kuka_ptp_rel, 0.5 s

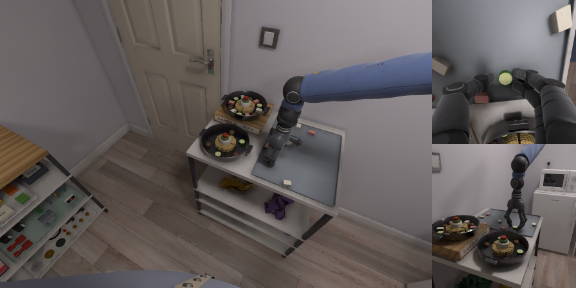R joints 100 20 -123 99 -60 4 7, 747 -51 28, 0 0 -100, -94 33 0, 36, tips 0 -30 177, 15 29 178, -15 29 179. Torso joints 726. Camera 132 21 740, 63 22 -75, 32 -95 0

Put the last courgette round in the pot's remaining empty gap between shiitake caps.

GRIP(18.9)
SET_thumb({thumb_x 0.0, thumb_y 10.3, thumb_z 0.0})
SET_index({index_x 0.0, index_y -8.0, index_z 0.1})
SET_middle({middle_x 0.0, middle_y -10.0, middle_z 0.1})
